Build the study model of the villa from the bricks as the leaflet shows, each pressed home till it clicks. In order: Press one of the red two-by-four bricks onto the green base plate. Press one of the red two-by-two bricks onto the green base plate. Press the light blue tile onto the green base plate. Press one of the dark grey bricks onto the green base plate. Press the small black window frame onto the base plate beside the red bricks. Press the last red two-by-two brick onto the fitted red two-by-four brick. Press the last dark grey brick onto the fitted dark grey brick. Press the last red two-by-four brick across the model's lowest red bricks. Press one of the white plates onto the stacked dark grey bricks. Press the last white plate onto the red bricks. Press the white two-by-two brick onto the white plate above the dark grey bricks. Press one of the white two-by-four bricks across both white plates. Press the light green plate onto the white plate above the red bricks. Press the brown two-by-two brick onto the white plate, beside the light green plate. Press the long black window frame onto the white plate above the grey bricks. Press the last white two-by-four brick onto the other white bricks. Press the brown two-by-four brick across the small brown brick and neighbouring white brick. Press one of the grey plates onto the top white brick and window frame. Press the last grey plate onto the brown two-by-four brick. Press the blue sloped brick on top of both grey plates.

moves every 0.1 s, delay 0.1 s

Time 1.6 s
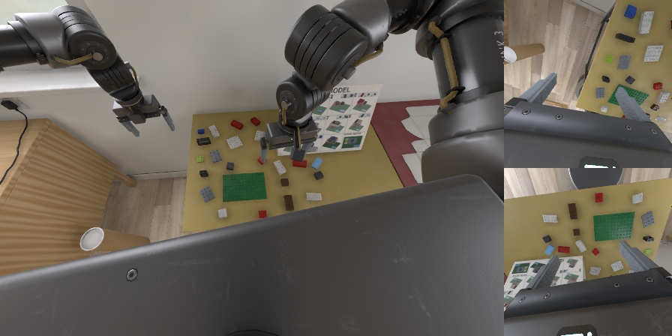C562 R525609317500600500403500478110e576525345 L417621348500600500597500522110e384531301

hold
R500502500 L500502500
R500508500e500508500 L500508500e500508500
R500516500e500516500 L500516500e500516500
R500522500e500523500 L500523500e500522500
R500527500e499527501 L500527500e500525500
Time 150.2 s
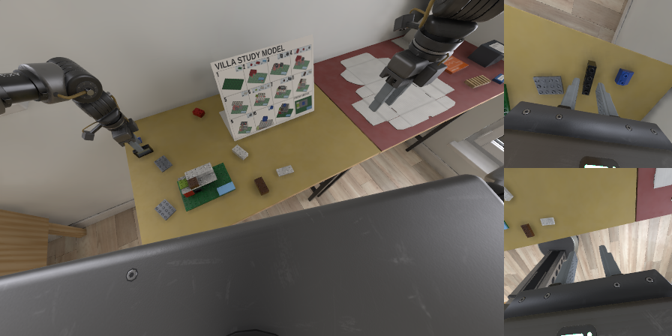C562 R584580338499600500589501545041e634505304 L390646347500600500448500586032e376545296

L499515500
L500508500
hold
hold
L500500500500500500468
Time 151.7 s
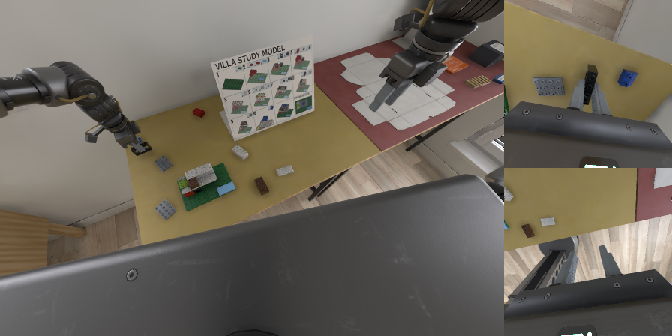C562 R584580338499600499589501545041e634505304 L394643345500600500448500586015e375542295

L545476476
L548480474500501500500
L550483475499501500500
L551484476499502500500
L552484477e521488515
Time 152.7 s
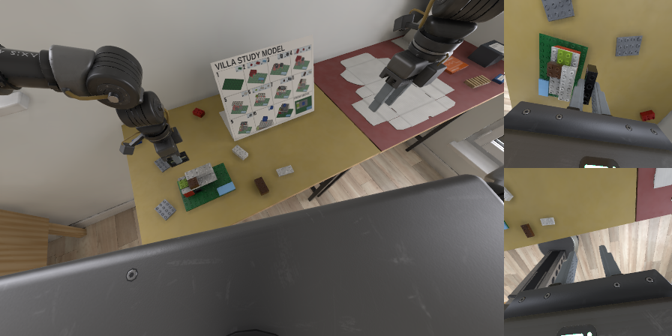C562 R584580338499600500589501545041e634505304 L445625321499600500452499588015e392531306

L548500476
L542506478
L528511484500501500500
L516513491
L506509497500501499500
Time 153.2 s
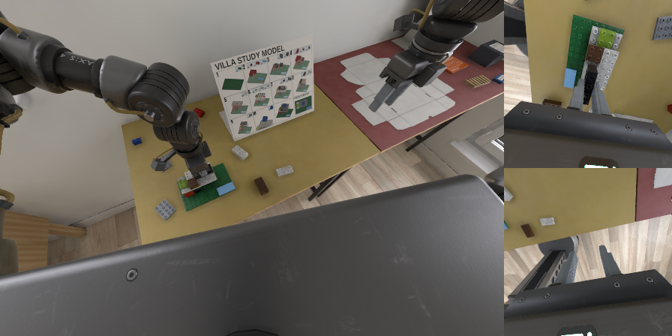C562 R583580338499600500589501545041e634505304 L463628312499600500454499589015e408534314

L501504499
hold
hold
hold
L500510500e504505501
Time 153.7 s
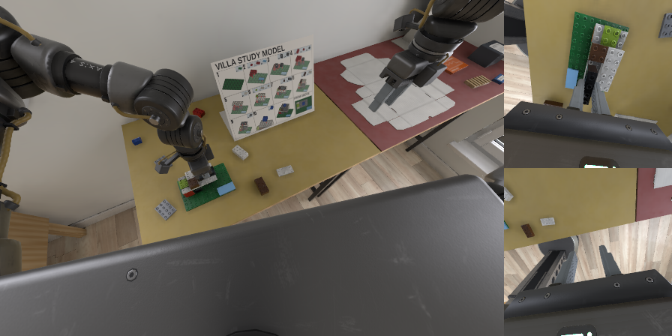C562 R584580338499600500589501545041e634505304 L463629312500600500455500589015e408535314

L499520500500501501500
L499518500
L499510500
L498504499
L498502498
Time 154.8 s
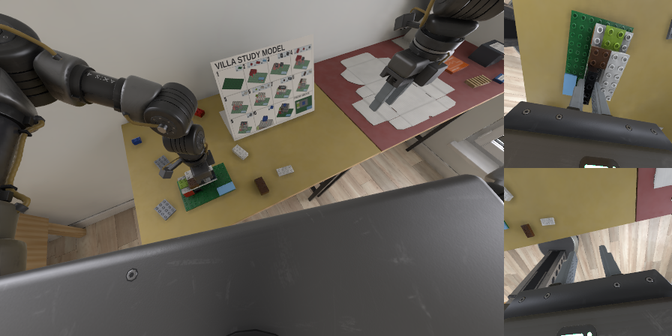C562 R584580338499600500589501545041e634505304 L463636312499600500456499590015e409540315

L501500500
L501501500500499500500
hold
L499501500
hold
L499502500
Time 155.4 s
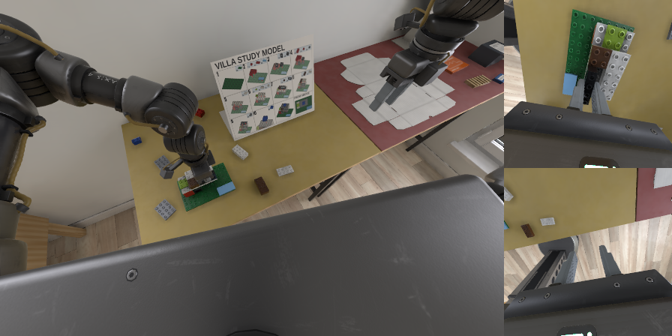C562 R584580338499600500589501545041e634505304 L463636312499600500455499589015e409540315

L500504500
L500506499
L500508499
L499510500499500499500
L499507500
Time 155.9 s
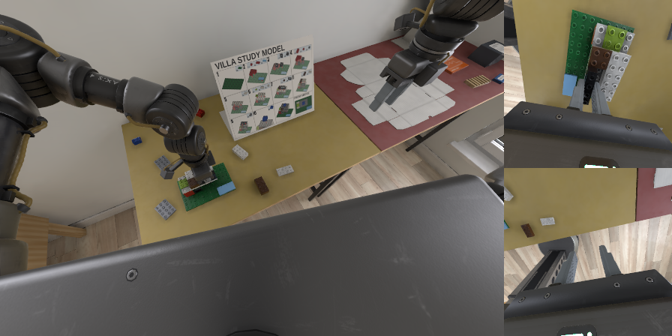C562 R584580338499600500589501545041e634505304 L463638312499600501455499589015e409541315

hold
hold
hold
L500503500
L500501500500500500510
L500500500500500500508
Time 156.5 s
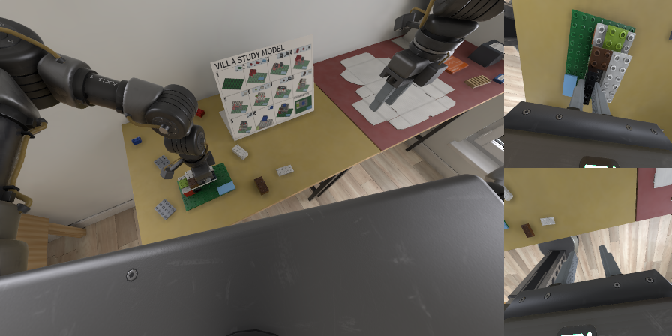C562 R584580338499600500589501545041e634505304 L463638312499600500455500589015e409541315

hold
hold
hold
hold
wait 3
L500486500
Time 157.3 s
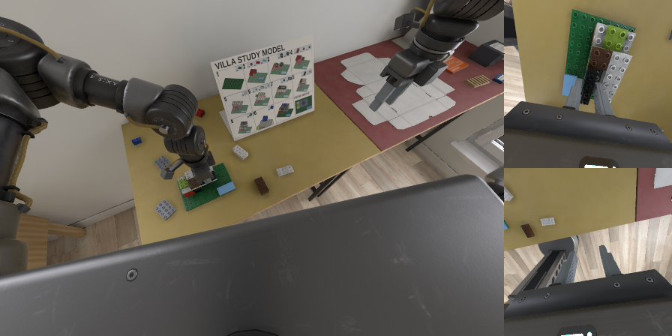C562 R584580338499600500589501545041e634505304 L463638312499600500455500589023e409541315

L501473501
L505467506500498499500
L511473513500495500500
L522485525500492500500
L531498536500490500540
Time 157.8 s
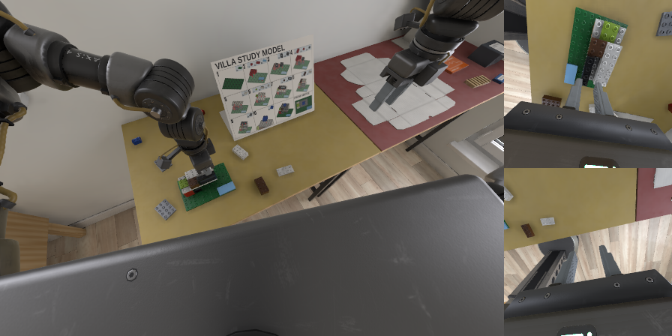C562 R584580338499600500589501545041e634505304 L468625318500600500449500586023e412531315

L532509543500489500540
L530515545500490500540e536513509
L528520543501489500540e538514507
L527523542501489500540
L524525537501489500540
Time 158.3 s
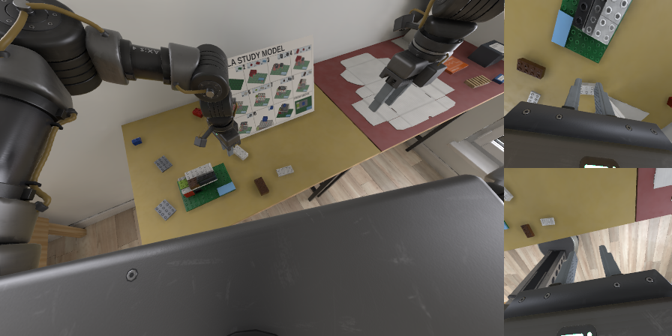C562 R584580338499600500589501545041e634505304 L483632339500600499433500575039e432538319

L521525531501490500540
L514525519501493500526
L507520510501495500500
L501512503
hold
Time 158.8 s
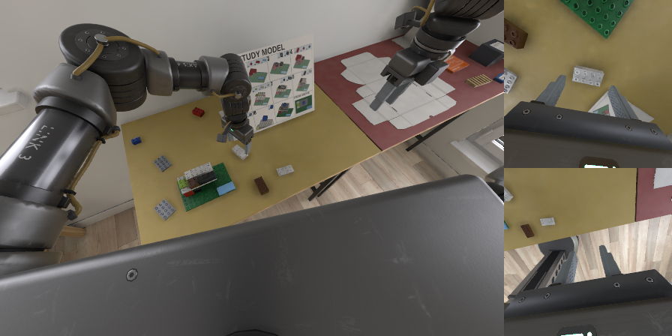C562 R584579338499600500589501545041e634505304 L489643349500600500425500566079e442547320

hold
hold
hold
L500510500
L500519499500501499500
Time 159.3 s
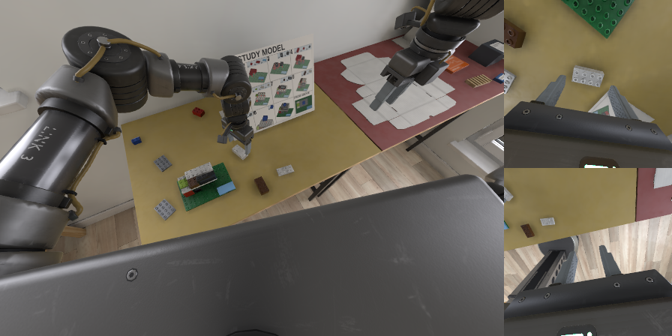C562 R584579338499600500589501545041e634505304 L489644349500600500425500566079e442548320

L500523499
L499519500
L500513500
L500507500
hold
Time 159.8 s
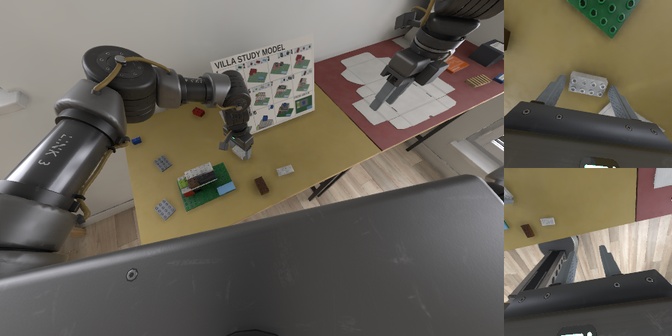C562 R584579338499600500589501545041e634505304 L489653349501600500426500567079e443554319

hold
L500500500500500500468
hold
hold
hold
hold
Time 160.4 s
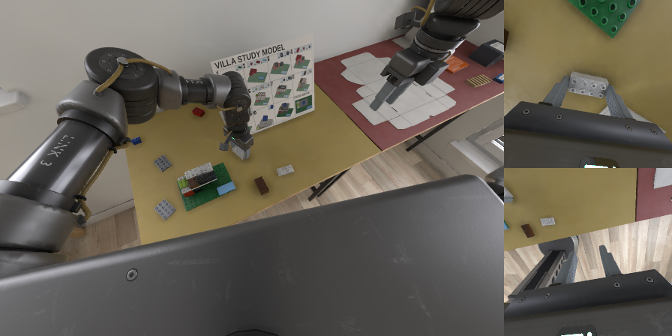C562 R584579338499600500589501545041e634505304 L489653349500600500426500567063e444554319

hold
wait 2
L498487499500496501500
L496475497500490501500
L489464491500481500500
L482461484500473500500e469473501
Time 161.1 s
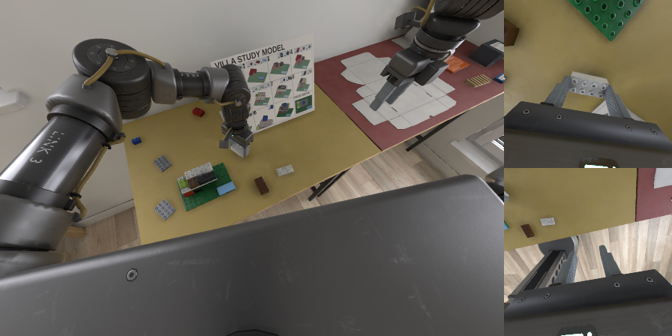C562 R584580338499600500589501545041e634505304 L487644347500600500417500556063e439549320

L476461479500469500500e464467499
L473465475499469500500e466463496
L472469471499469500500e465471494
L471472469499469500500e464471491
L468477468499469500500e463473489
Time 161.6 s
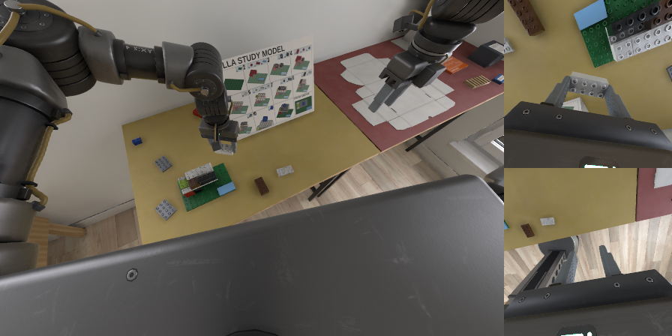C562 R584581338499600499589501545041e634505304 L474628334500600501400500504063e421534317

L465484468499470500500
L465494472499473500500
L468503478499476500500
L479511487499482500500
L490513494499488500500
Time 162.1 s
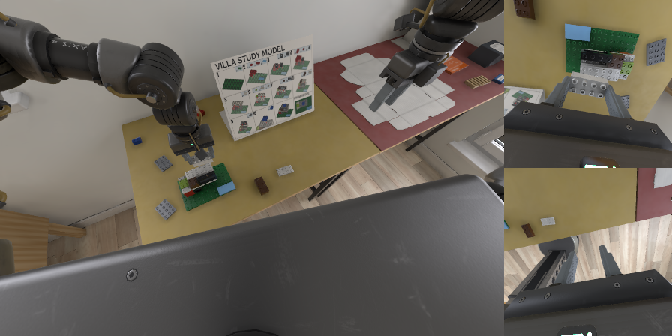C562 R584580338499600500589501545041e634505304 L459625322500600501408501460063e404531312

L497509497
L500503499500498501500
hold
hold
hold
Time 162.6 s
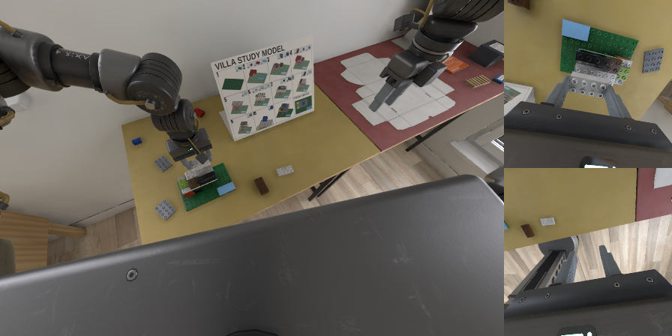C562 R584580338499600500589501545041e634505304 L458627321499600500411500455063e404533312

L499506500500500499500
L499511499
L499514499
L500513500
L500511500
L500508500
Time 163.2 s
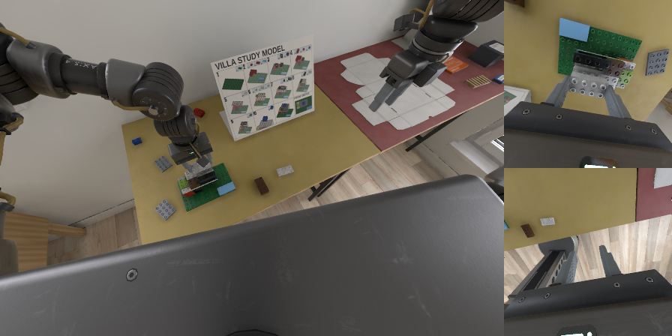C562 R584580338499600500589501545041e634505304 L458633321500600500411500455063e404538313

L500505500
L500503500
L500502500
hold
hold
L501500500
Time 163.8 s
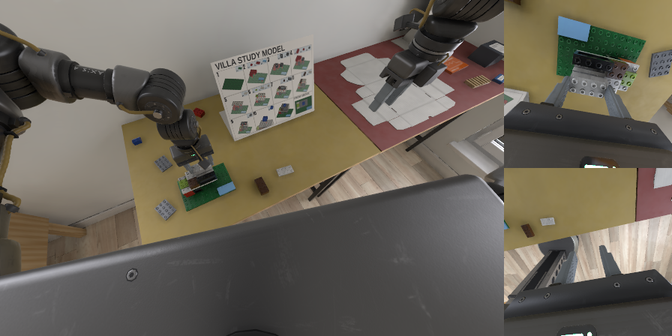C562 R584580338499600500589501545041e634505304 L458635321500600500411500455063e404540313

hold
hold
L499501499
hold
L499502500
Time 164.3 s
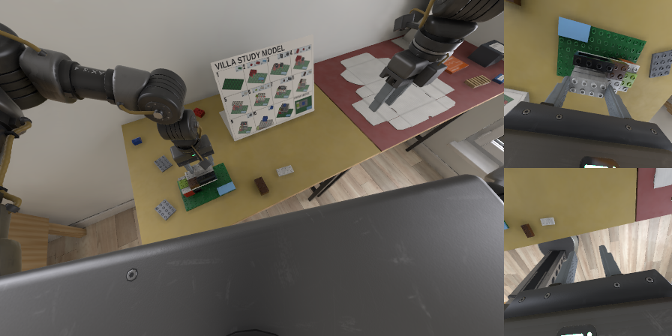C562 R584580338499600500589501545041e634505304 L458635321500600500411500455063e404540313

L499504500
L500507500
L500509500
L499512500
hold
hold
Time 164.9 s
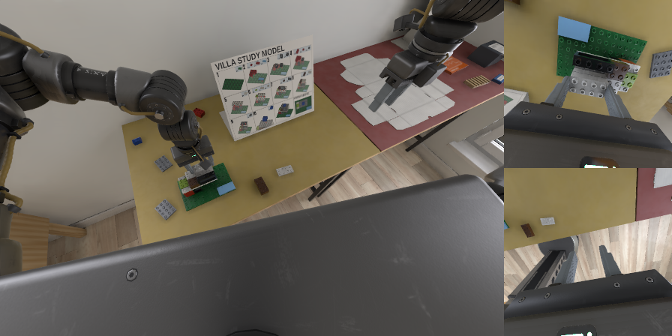C562 R584580338499600500589501545041e634505305 L458637321500600501411500455063e404541313

hold
L499505500
L499502500500500500511
L499501500
Le500498500
hold
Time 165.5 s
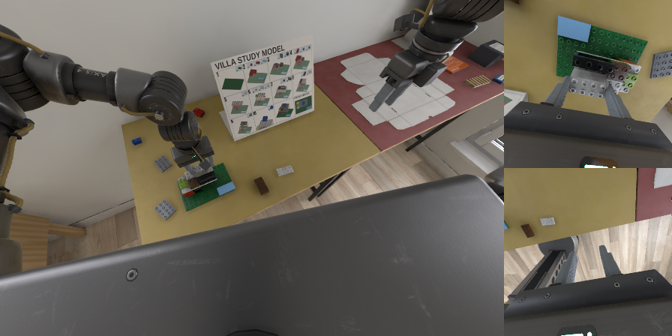C562 R584580338499600500589501545041e634505304 L458637321500600500411500455074e404541313

hold
hold
hold
hold
L500485500500501500500
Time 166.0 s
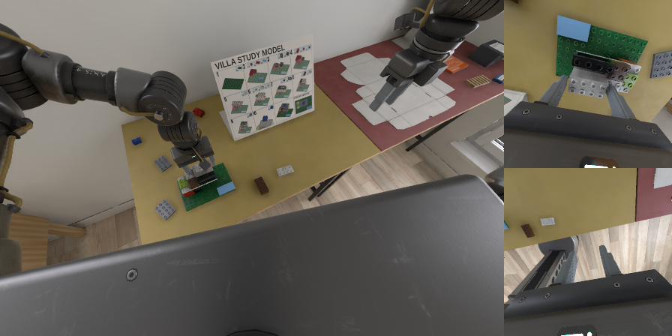C562 R584580338499600500589501545041e634505304 L458636321500600500411500455074e404540313

L503470499499504500500
L513462499500515500500
L526465497500526500506
L540473496500533500500e537475507
L549485494500535500500e548483509
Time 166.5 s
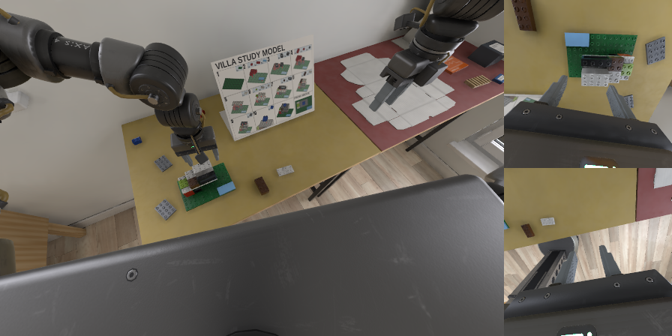C562 R584580338499600500589501545041e634505304 L468621320500600500401500486080e412527314

L553497492500536500500
L552506490500536500500
L549515489500535500500
L547522489500535500500
L544527490500535499500
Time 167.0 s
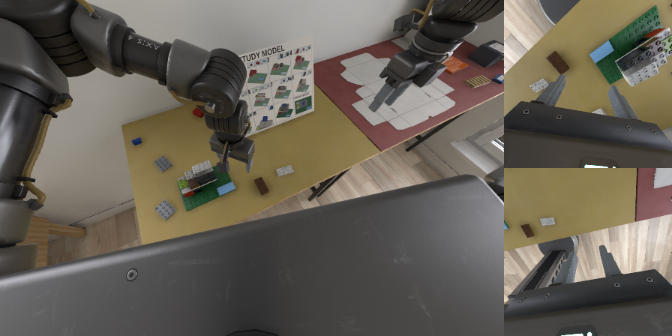C562 R584580338499600500589501545041e634505304 L494625316500600500412500548080e439529318

L542531490500535499500
L535533493500533499500
L527533495501530500500e536517496
L517527496501523499500e522514497
L508519498500515499500e509517499
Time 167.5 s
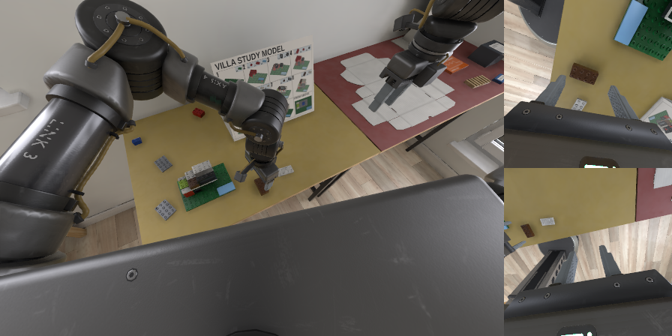C562 R584580338499600500589501545041e634505304 L510641312500600500451500587080e458539317

L502511499500507499500e500512501
Le500506500
hold
L500499500500500500500
hold
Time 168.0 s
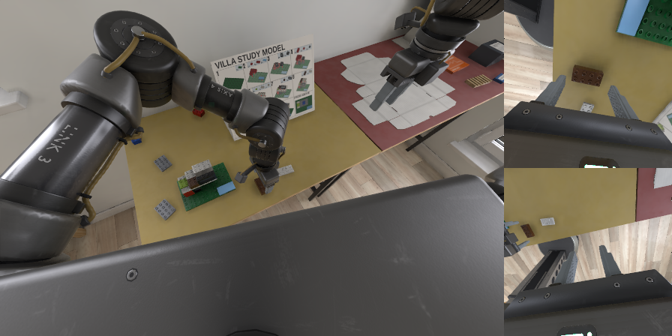C562 R584579338499600500589501545041e634505304 L511643312501600500456500590080e459542317

hold
L499510499e500514500
Re500498501 L499520498500500501500e499528501
L499523498e498533500
L499520499e498530499
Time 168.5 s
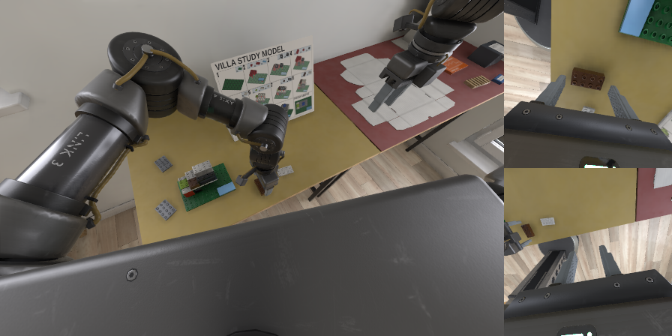C562 R584581338499600499589501545041e634505304 L511650311500600499457500590080e458551318

L500513500e498520499
L500508499e498510500
hold
hold
hold
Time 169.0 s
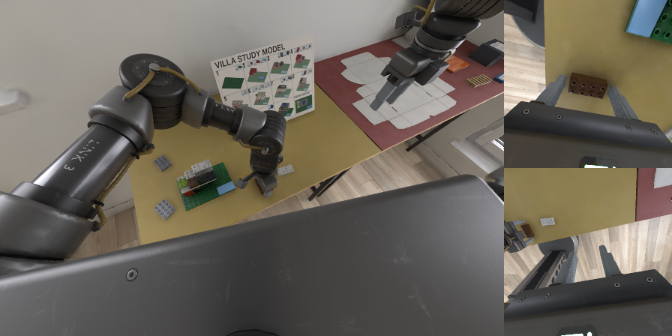C562 R584579338499600500589501545041e634504304 L511653311500600500457500590080e457555317

L500500500500500500468
hold
hold
hold
hold
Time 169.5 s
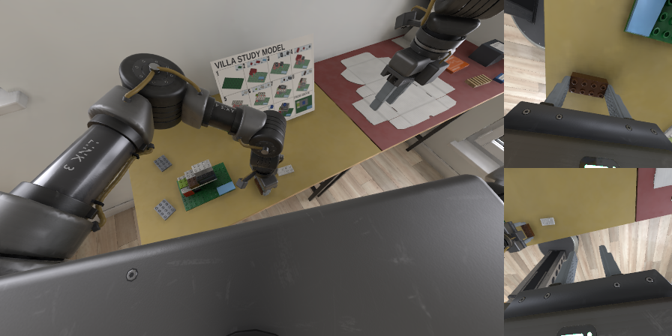C562 R584579338499600500589501545041e634504304 L511653311500600500457500590063e458555317

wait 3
L497487499501500500500
L492473498
L479464496
L467463494
L458465494
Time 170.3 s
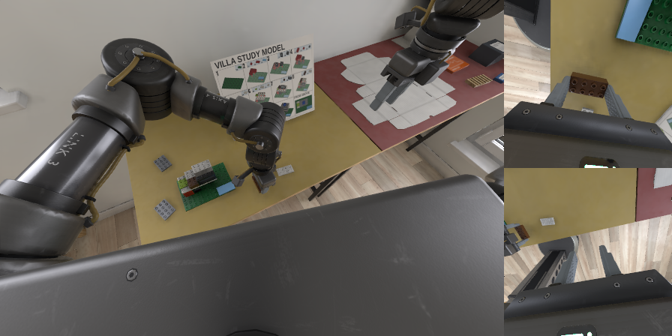C562 R583579338499600500589501545041e633504304 L505642310500600501457499590063e449546319

L454468494e457460501
L452470496499499500500e458459496
L451471499e453465493
L450476502
L447481505
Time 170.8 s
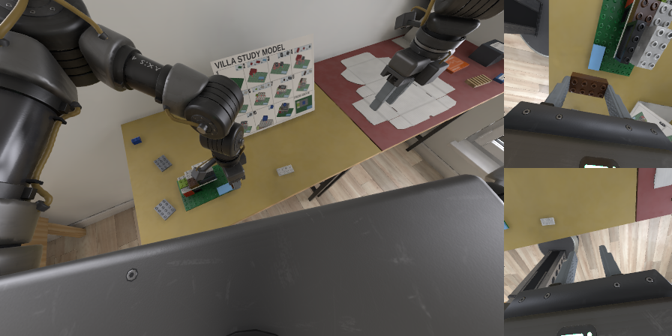C562 R584579338499600500589501545041e634504304 L482625308500600501456499590063e424528317

L446488506
L446495506
L450502505
L456508504
L470512502
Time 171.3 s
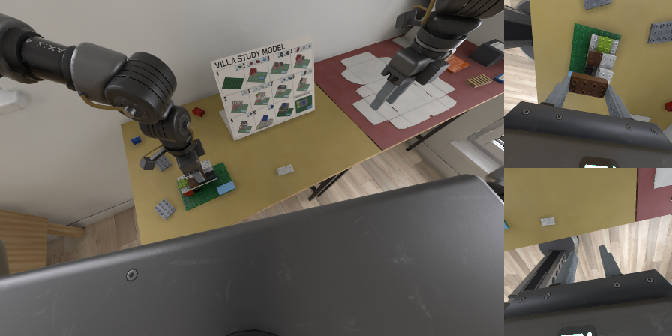C562 R584579338499600500589501545041e634504304 L455622311501600500456500590063e398528308

L483513502e486508495
L494509501e498504500
L499504500500499500500
hold
hold
